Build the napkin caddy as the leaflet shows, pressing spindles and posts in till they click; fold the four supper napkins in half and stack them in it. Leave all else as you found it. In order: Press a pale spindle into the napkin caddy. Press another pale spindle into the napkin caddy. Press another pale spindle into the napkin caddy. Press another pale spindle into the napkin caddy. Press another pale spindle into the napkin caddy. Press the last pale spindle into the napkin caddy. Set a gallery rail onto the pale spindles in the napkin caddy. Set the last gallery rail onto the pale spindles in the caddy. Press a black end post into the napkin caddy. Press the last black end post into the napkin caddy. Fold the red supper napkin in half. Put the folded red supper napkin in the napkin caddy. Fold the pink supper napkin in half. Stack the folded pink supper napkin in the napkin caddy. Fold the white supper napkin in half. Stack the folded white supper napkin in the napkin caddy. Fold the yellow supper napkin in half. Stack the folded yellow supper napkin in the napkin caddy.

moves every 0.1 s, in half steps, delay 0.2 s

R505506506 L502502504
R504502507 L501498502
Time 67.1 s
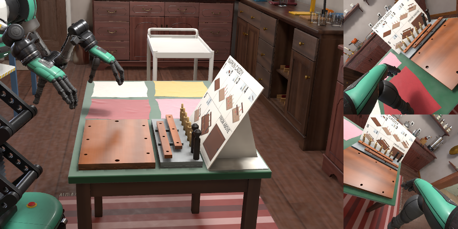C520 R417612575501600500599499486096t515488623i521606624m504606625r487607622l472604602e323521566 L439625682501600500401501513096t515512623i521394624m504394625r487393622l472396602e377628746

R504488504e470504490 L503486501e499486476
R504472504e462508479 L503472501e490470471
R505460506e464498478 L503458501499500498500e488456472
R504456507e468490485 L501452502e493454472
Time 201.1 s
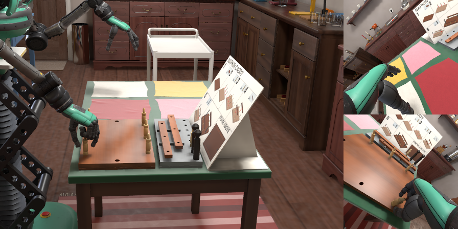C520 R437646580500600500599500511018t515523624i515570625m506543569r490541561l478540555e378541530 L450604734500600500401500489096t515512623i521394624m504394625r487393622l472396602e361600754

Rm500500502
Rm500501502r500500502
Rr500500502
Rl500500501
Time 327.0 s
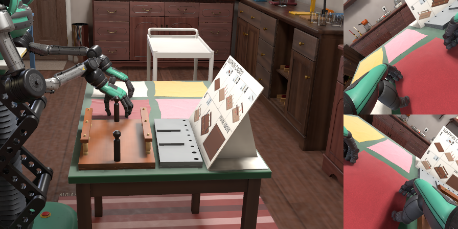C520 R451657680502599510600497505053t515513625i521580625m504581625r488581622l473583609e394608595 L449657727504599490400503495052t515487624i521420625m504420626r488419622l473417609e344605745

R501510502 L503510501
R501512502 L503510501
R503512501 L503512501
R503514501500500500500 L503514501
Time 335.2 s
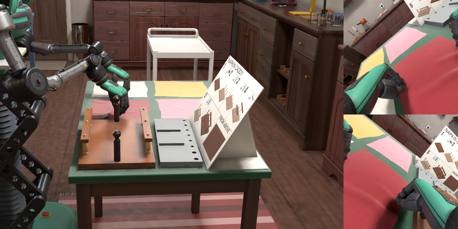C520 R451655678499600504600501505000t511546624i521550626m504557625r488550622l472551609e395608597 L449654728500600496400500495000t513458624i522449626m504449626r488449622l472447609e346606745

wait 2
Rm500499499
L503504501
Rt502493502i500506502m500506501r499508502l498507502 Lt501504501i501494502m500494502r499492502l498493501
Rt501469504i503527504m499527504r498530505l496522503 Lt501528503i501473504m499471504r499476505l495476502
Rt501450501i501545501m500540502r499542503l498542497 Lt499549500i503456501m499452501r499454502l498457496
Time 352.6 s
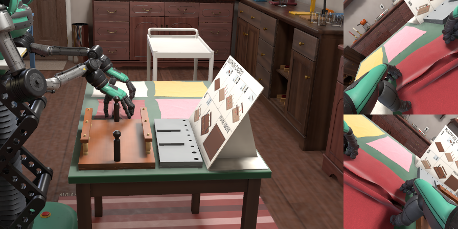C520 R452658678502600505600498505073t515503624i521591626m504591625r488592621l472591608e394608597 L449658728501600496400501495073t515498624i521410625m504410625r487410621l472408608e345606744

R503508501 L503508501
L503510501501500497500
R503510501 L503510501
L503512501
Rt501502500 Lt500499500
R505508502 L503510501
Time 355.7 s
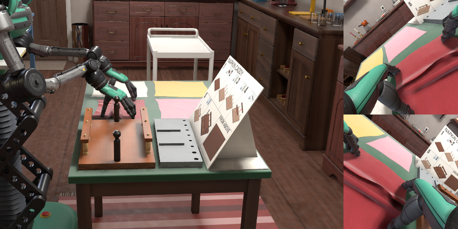C520 R451658678502600505600497505096t515487622i521606624m504607625r488607621l472601604e394608597 L449658728503600497400503495096t515514622i521394624m504394625r487393621l473399604e344606744

R504508500
hold
Rt500505502
Lt500496501
hold
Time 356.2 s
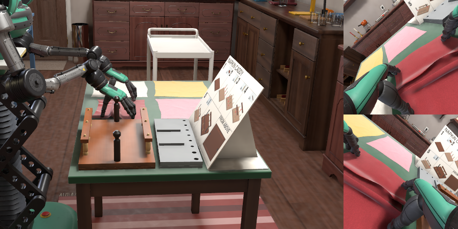C520 R451658678502600505600497505096t515487622i521606624m504607625r488607621l472601604e394608597 L449658728502600496400502495096t515513623i521394624m504393625r487393621l473399604e345606744

R505508502
Lt500496501
Rm500499500
Lt500495501
hold
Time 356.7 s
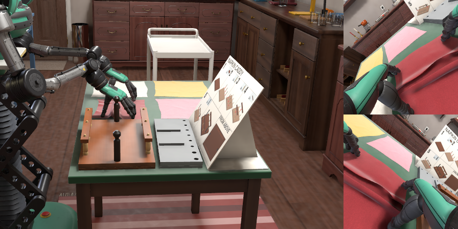C520 R451658678502600505600498505096t515488623i521606624m504607625r488607621l472601604e394608597 L449658728503600497400502495096t515513623i521394624m504393625r487393621l473399604e345606744

hold
Lt501495501
Lt500497500
hold
Lt500498500
Lm499500500
Rm500499500 Lt500498501
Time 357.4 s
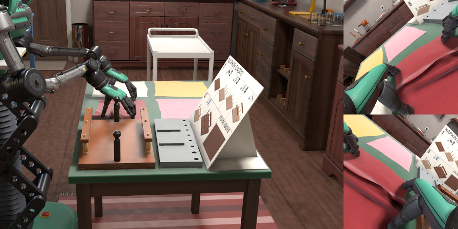C520 R451658678502600505600498505096t515488623i521606624m504607625r488607621l472601604e394608597 L449658728503600497400503495096t515510623i521394624m504394625r487393621l473398604e344606744

hold
Lm500500499
Lm501500500
hold
hold
hold
hold
hold
Rm500499501
Lm499500500
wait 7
Rm501499500 Lm500500501
Lt501499500
hold
R505508502
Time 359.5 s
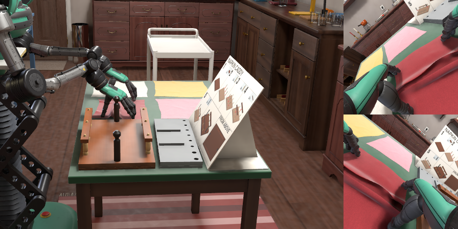C520 R451658678502600505600498505096t515488623i521606624m504606626r488607621l472602604e394608597 L449658728502600496400502495096t515509623i521394624m504394626r487393621l472397603e345606744

Rm500498500
Lm500500499
Rt499504501
Rm500499500 Lt500498500
hold
Rt500504501
Lt500498501
Lm500501501
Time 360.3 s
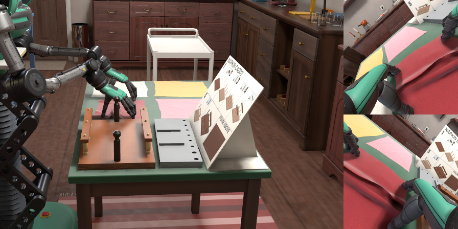C520 R451658678502600505600498505096t515488623i521606624m504606625r488607621l472602604e394608597 L449658728502600496400502495096t516510623i521394624m504393625r487393621l472397603e345606744

hold
Lt500498500
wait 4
Rt501505501
hold
hold
Rt501505501
Rt500504500
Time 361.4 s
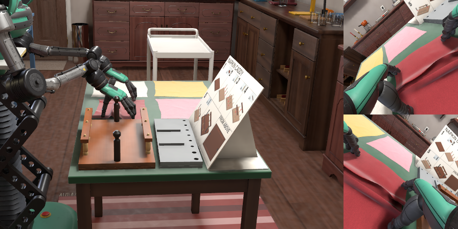C520 R451658678502600505600498505096t515491623i521606624m504606625r488607621l472602603e394608597 L449658728503600497400503495096t516509623i521394624m504394626r487393621l472397603e344606744

Rt500503500
Rm500500501
Lm500500499
hold
hold
Rm501500500
Rt501501501 Lm500500501
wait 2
Rm500501499
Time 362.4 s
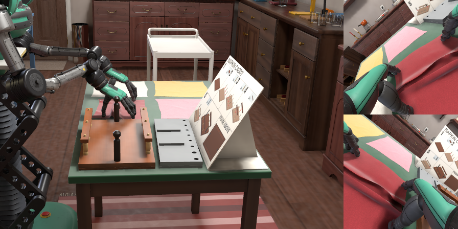C520 R452658678503600505600497505096t515491623i521606624m504606626r488607621l472603603e394608597 L449658728502600496400502495096t516509623i521394624m504393625r487393621l472397603e345606744

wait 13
Lm499500500
hold
hold
Rt501501500
hold
hold
hold
hold
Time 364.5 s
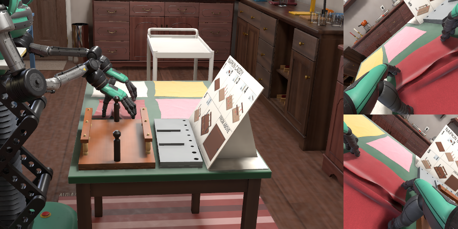C520 R451658678502600505600498505096t515491623i521606624m504607625r488607621l472603603e394608597 L449658728503600497400503495096t515509623i521394624m504394625r487393621l472397603e344606744

hold
hold
Lm500501500
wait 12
Lm500500501
hold
hold
hold
hold
Lm500500499
hold
hold
hold
hold
hold
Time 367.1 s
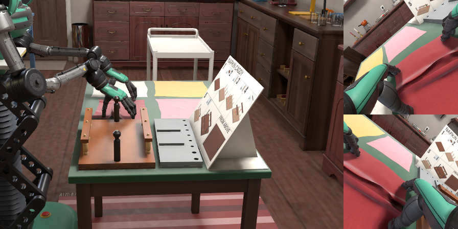C520 R451658678502600505600498505096t515491623i521606624m504607625r488607621l472603603e394608597 L449658728503600496400502495096t515509623i521394624m504394625r487393621l472397603e345606744

Lm500500501
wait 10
Rt502501500
hold
hold
hold
Rt501501500 Lm500500499
hold
hold
Rm499499501
Lm500500501
hold
hold
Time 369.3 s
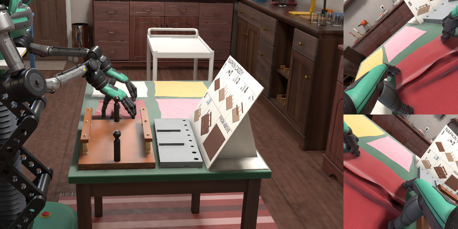C520 R452658679502600505600498505096t516491623i521606624m504606625r488607621l472603603e394608597 L449658728503600496400502495096t516509623i521394624m504394625r487393621l472397603e345606744

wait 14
Rm500499500 Lm499500500
hold
Rt500501500
hold
hold
hold
hold
hold
hold
hold
hold
Lm500501500
Lt504503501
Rm499499500 Lt503512497
Lt502518494
Lt500516493
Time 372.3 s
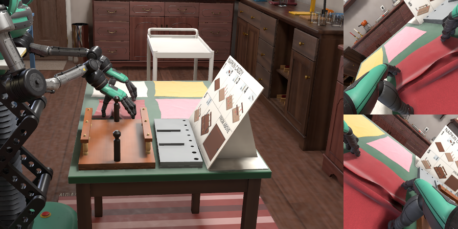C520 R452658679502600505600497505096t516491622i521606624m504606625r488607621l472603603e394608597 L449658728503600497400503495096t517511623i521394624m504394625r487393621l472397603e345606744

R504506500
hold
hold
hold
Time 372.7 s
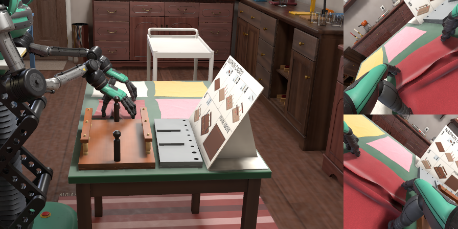C520 R452658678502600505600498505096t516491622i521606624m504606625r488607621l472603603e394608597 L449658728503600497400503495096t518526617i521394624m504394625r487393621l472397603e344606744

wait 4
Rm500500501
Rt507500502
Rt508490498
Rt506482493
Rt502482492
hold
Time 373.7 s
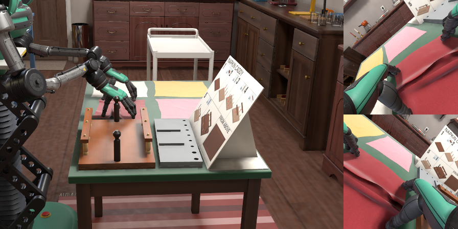C520 R452658678502600505600497505096t523481621i521606624m504606626r488607621l472603603e394608597 L449658728503600497400503495096t518527617i521394624m504394625r487393621l472397603e344606744

hold
Rt500499499
hold
hold
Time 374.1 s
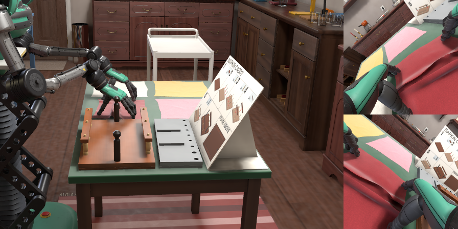C520 R452658678503600505600497505096t522472616i521606624m504606626r488607621l472603603e394608597 L449658728503600497400503495096t518527617i521394624m504394625r487393621l472397603e344606744

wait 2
R503508501 L504510500
R503510501
L503510501
R504510503
R505510502 L505510502
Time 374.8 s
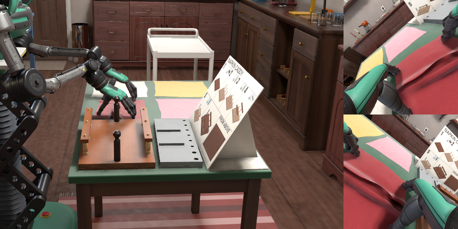C520 R452658678503600505600497505096t522471615i521606624m504606626r488607621l472603603e394608597 L449658728504600497400503495096t518527617i521394624m504394625r487393621l472397603e344606744

R508510503 L507510501
R510512502 L510510502
R510510502m500501500 L512512501m500499500
R510510502 L512512501
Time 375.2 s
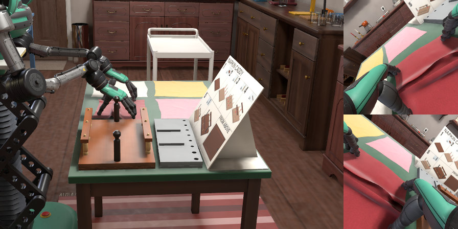C520 R452658678504600505600496505096t522471615i521606624m503604626r488607621l472603603e394608597 L449658728504600497400504495096t518527617i521394624m504396625r487393621l472397603e345606743

R513512503 L510510502
R513510503 L511510504
R513510503 L513512503
R513512503 L514512502
